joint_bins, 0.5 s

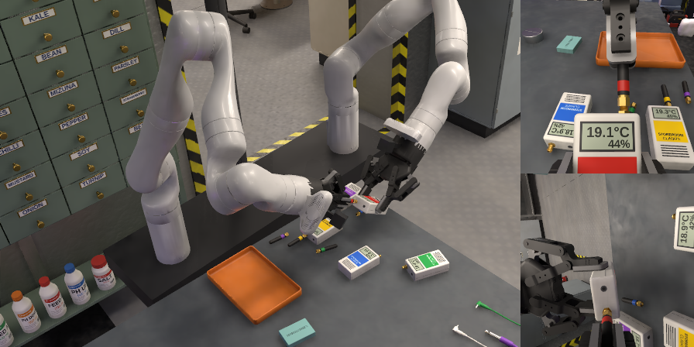R joints 22 29 42 103 -68 91 -145, 486 -129 144, -1 81 -58, -13 -58 -81, 8. L joints -19 44 -54 100 -32 33 96, 497 -33 97, 0 -82 -57, -100 0 0, 44. Camera 1182 -837 971, -65 47 -60, 65 76 -10

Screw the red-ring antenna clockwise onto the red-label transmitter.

127 128 127 129 128 128 129 56 128 128 128 128 128 128 128 101
